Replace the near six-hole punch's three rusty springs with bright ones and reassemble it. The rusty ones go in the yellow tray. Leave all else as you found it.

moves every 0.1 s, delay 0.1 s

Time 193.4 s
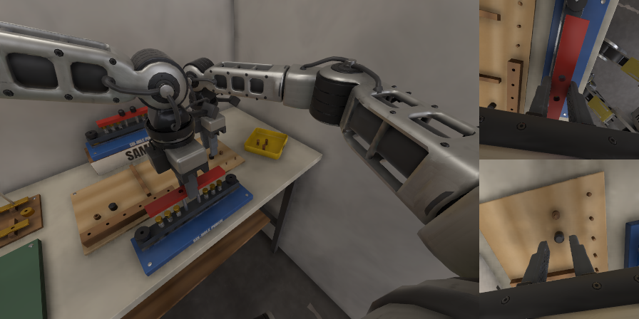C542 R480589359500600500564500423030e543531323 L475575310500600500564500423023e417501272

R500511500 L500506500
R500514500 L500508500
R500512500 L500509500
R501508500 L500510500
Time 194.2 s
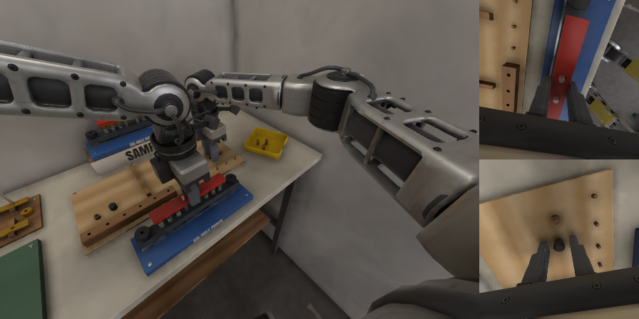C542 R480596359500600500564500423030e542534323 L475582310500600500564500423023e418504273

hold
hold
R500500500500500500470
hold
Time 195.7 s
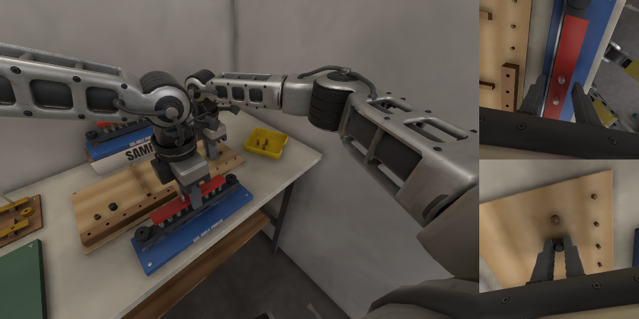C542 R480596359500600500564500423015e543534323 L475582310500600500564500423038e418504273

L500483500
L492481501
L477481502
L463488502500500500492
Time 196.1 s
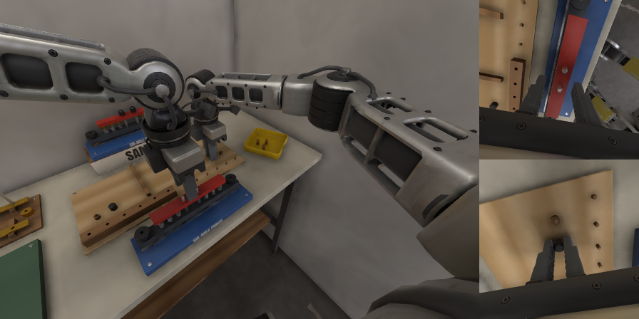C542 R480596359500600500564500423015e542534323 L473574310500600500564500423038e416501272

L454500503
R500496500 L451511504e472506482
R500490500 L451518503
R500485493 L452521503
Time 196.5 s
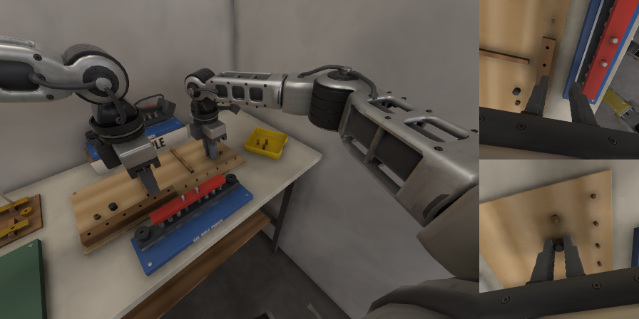C542 R480594359500600500564500423015e543534323 L453575312500600500564500423030e404502264

R500482480 L453524503
R499480469 L457523503
R499479462 L463521503
R499479458 L471517502
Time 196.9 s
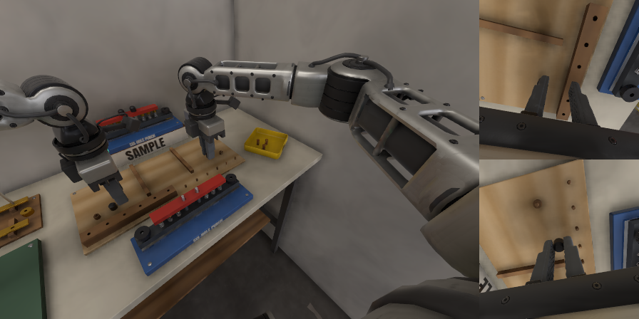C542 R479586349500600501564501423015e547530324 L434585313500600500564500423030e394509258

R499480457 L481511501
R500480457e506486499 L490506501
R500481456
R499483458 L499500500
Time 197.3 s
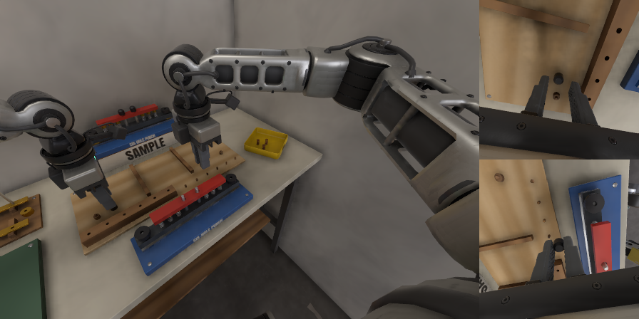C542 R479577330500600501564501423015e551525324 L426589314500600500564500423030e390512255

R499487461
R499492467
R499497477
R499502487
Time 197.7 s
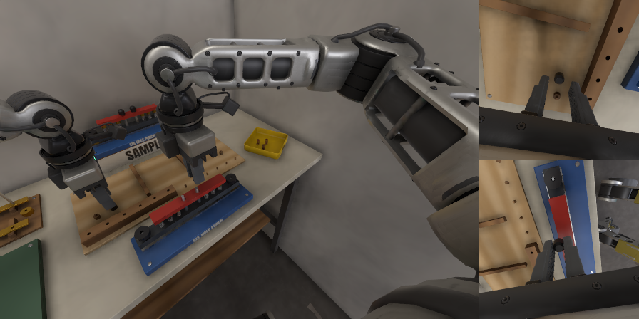C542 R478572315500600501564500423015e550521323 L426589314500600500564500423030e390512255

R500506495
R500507499
hold
hold
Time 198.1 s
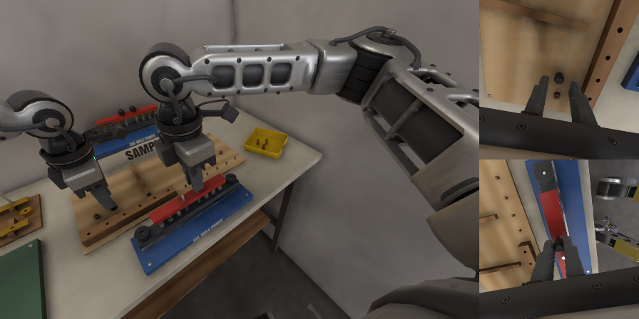C542 R478574312500600500564500423015e550522323 L426589314500600500564500423030e390512255

R500500500
hold
R500502500 L500503500
R500505500 L500509500
R500507500 L500513500
R500507500 L500513500
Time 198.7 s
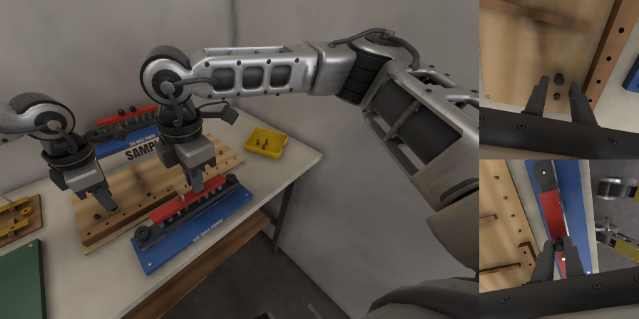C542 R478575313500600500564500423015e550522323 L426591314500600500564500423030e390513256

R500508500 L500510500
R500509500 L500506500
R500510500
R500514500
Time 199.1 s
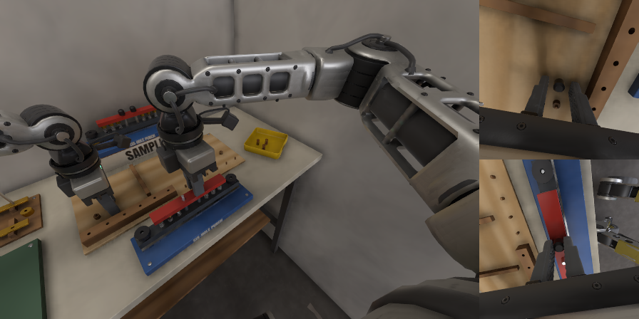C542 R478578313500600500564500423015e550524324 L426595314500600500564500423030e390515257

R501515500 L500501501499500500470
R500514500
hold
hold
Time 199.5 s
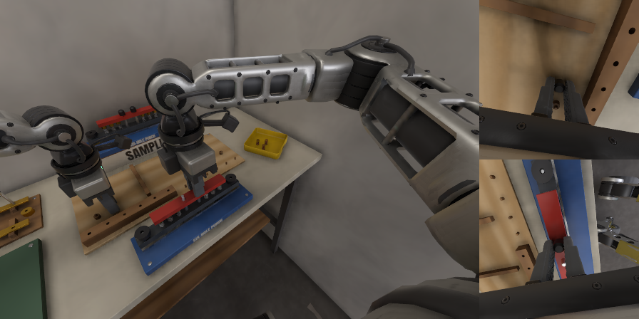C541 R478579313499600501564501423015e550524324 L426596314500600500564500423015e391515257

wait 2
R500506500
R500501500
R500499500
R500497500
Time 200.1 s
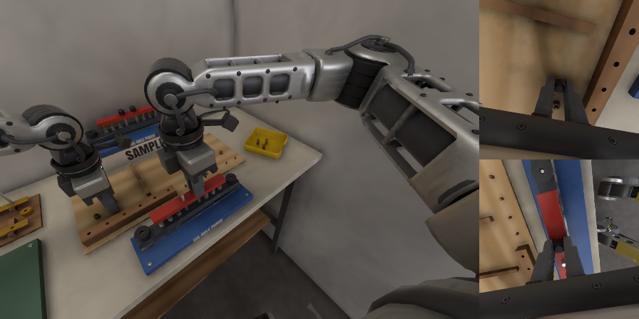C542 R478578312500600500564500423015e550524324 L426595314500600499564500423015e391515257

hold
R500497500500500500515
hold
hold
hold
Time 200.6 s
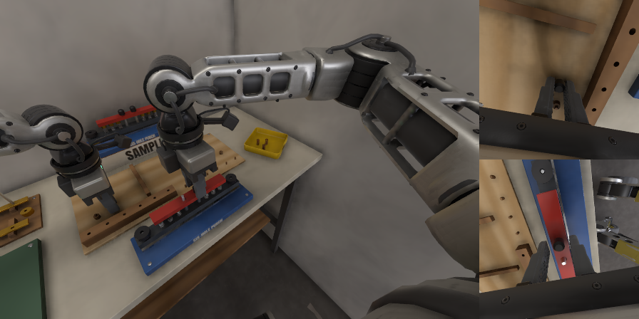C542 R478578312500600500564500423030e550524324 L426595314500600500564500423015e391515257

R500500500
R500497500
R500494500
R500490500
R500487503 L500499500
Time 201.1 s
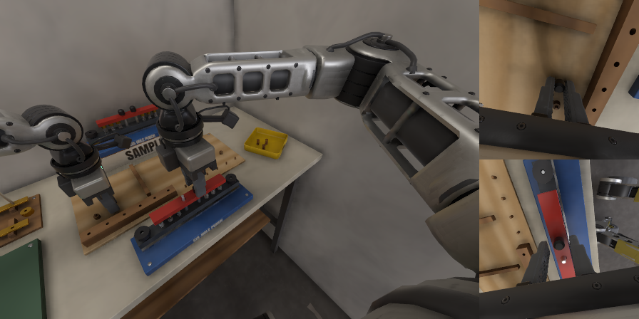C542 R478576312500600500564500423030e550523323 L426595314500600500564500423015e391515257

R500486516 L500493500
R500487532 L502486500e501489497
R499489544 L511480499
R499491549 L522476497
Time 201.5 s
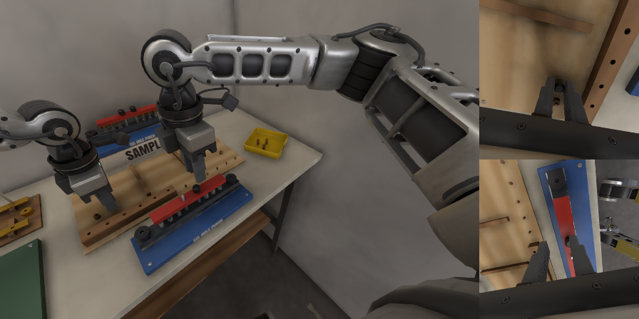C542 R478571320500600500564500423030e550521323 L427592314500600500564500423015e391513256

R499493551 L532475496
R499495551 L539476495
R499498547 L543479494
R499500540 L544481494
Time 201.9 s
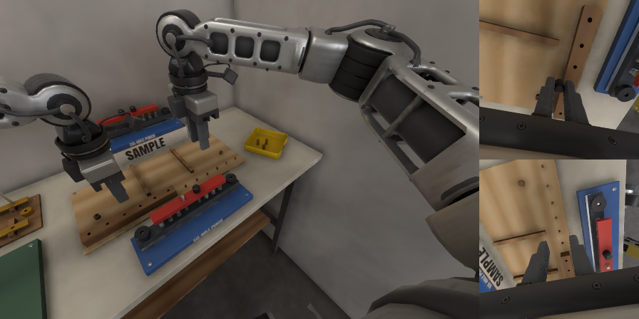C542 R478567341500600499564500423030e548521323 L439582312499600500564500423015e396507259

R500502528 L544483494
R500503517 L545485494e524486513
R500503508 L543488494
L538492495
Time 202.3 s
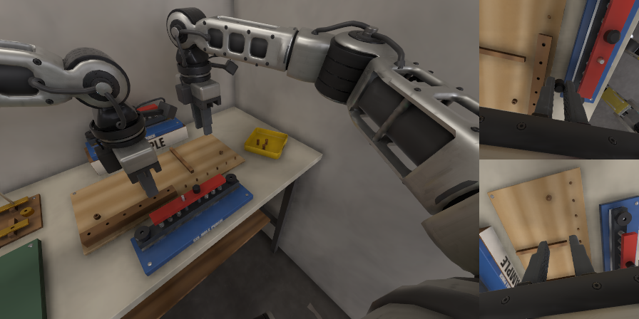C542 R478568354500600500564500423030e543521323 L459574309499600500564500423015e405501265

L529497497
L519502498
L509506499
L502507500
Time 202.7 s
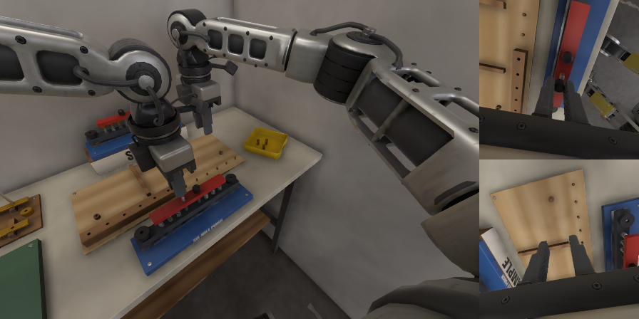C542 R478568355500600500564500423030e542521323 L472573307499600499564500423015e414499269

L499505500
hold
hold
hold
L500503500
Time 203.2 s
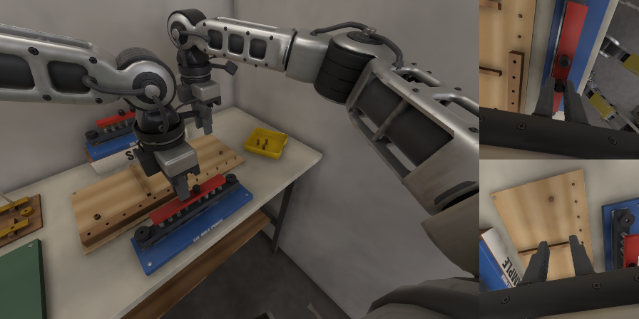C542 R478568355500600500564500423030e542521323 L472575307500600500564500423015e414500270

L500506500
L500508500
L500508500
L500509500
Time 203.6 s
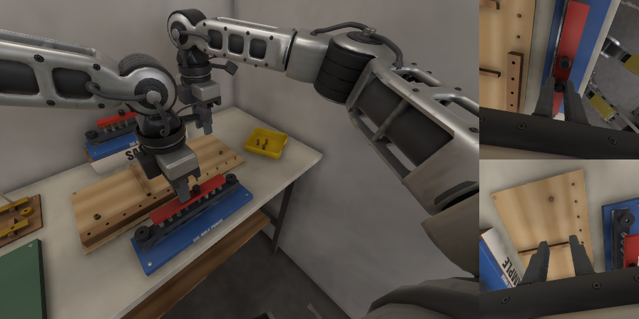C542 R478568355500600500564500423030e543521323 L472577307500600500564500423015e414501270

L500509500
L500512500
L500515500
hold
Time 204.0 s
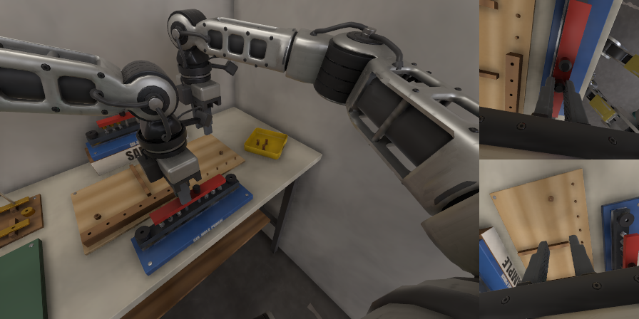C541 R478568355500600500564500423030e542521323 L472578308500600500564500423015e414502271

hold
hold
L500506500
L500501500
L500499500
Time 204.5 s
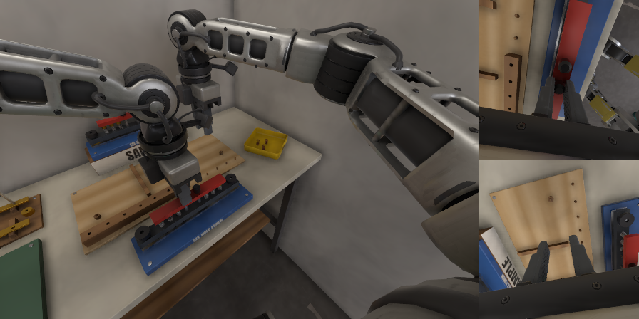C542 R478568355500600500564500423030e542521323 L472579308500600500564500423015e414502271

L500498500
L500497500
L500497500500500500515
hold
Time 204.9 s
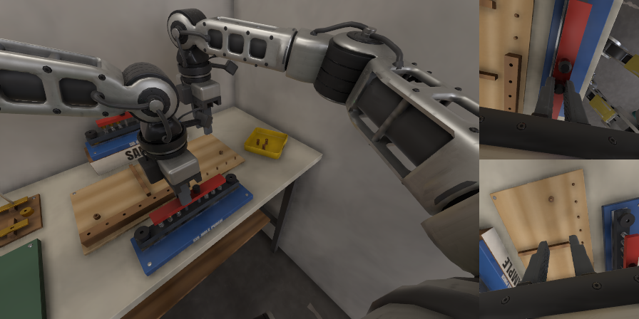C542 R478568355500600500564500423030e543521323 L472579307500600500564500423015e414502271

hold
hold
hold
L500498500
L500494500
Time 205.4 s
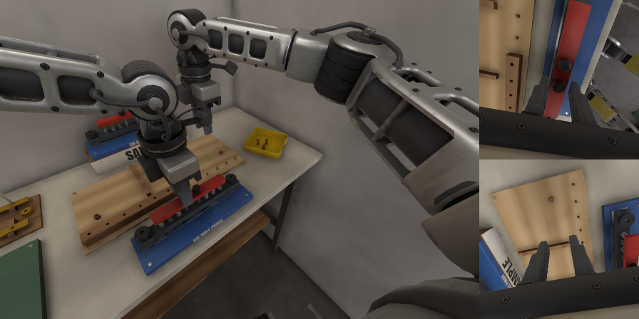C542 R478568355500600500564500423030e542521323 L472578308500600500564500423030e414502271

L500489500
L498486498
L489482489e489487486
R500500500500500500540 L480478479
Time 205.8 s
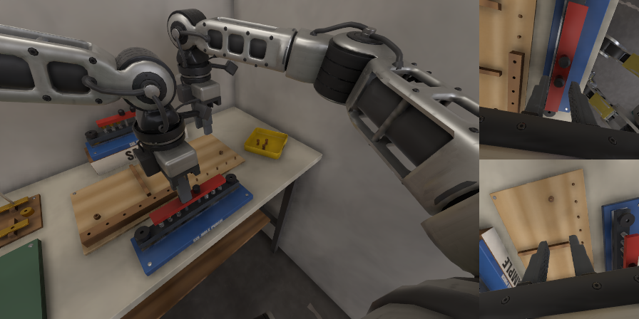C542 R478568355500600500564500423030e542521323 L472574307500600500564500423030e414500270

R499499500500500500540 L472476472
R499500500500500500533 L469476468500500500540
L470479469500500500540
L474483473500500500539
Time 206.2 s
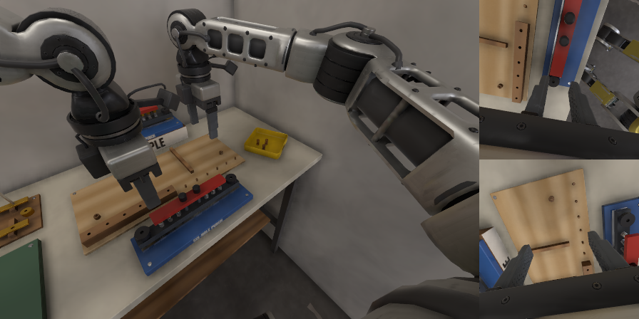C542 R478568355500600500564500423080e542521323 L461564296500600500564500423041e402494257

L481489481
L489494489
L495498495
L498499499499500500500
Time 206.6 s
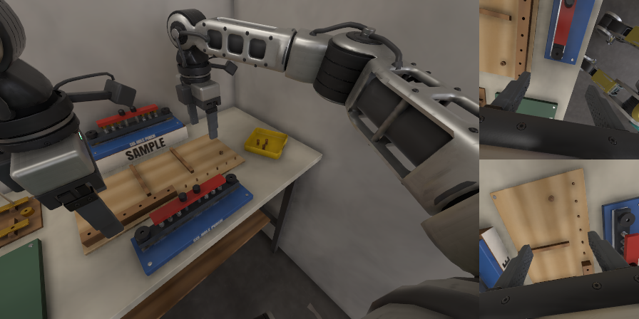C542 R478568355500600500564500423080e542521323 L452558288500600501564501423080e394494247

L500500500
hold
hold
hold
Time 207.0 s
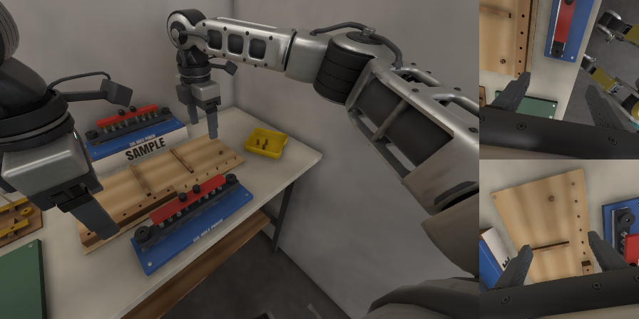C542 R478568355500600500564500423080e542521323 L452558287500600500564500423080e393494246

hold
hold
hold
hold
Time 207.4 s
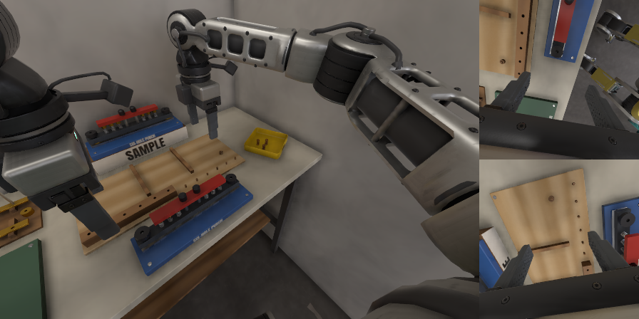C542 R478568355500600500564500423080e542521323 L452558287500600500564500423080e393494246

hold
hold
hold
hold
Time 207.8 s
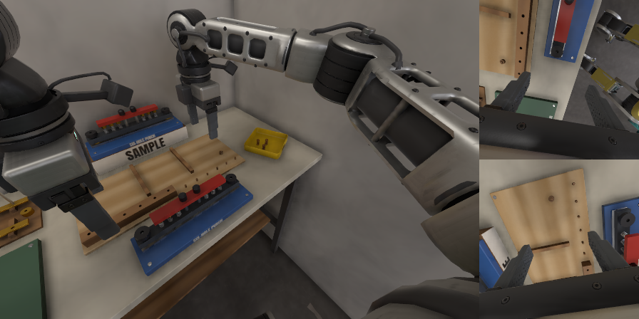C542 R478568355500600500564500423080e542521323 L452558287500600500564500423080e393494246

done
